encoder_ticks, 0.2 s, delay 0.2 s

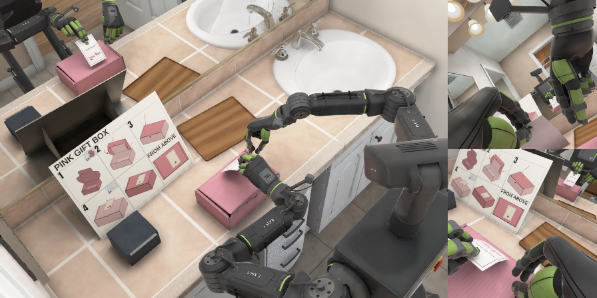R joints 78 44 -79 95 74 -52 45, 565 -108 142, -9 36 -93, 97 25 0, 4, tips 15 37 124, 24 56 126, 6 57 125, -10 40 66, -21 39 60. L joints 63 16 -94 109 -33 -94 92, 532 -26 172, 85 -1 -53, -53 1 -85, 0, tips 15 -43 123, 23 -54 125, 7 -54 124, -10 -42 56, -22 -41 51. Torso joints 406. Base. Camera -117 602 1356, 48 -41 -77, -70 -71 -6
2935,2551,1150,3126,2887,1462,2560,4,15,37,124,24,56,126,6,57,125,-10,40,66,-21,39,60,2764,2228,976,3289,1670,979,3094,0,15,-43,123,23,-54,125,7,-54,124,-10,-42,56,-22,-41,51,406,0,0,2048

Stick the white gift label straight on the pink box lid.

2935,2551,1150,3126,2887,1461,2560,4,15,38,125,24,56,126,6,57,125,-10,40,66,-21,39,60,2749,2239,964,3273,1652,1010,3117,0,17,-56,118,22,-46,122,5,-47,121,-10,-42,56,-21,-41,51,406,0,0,2048
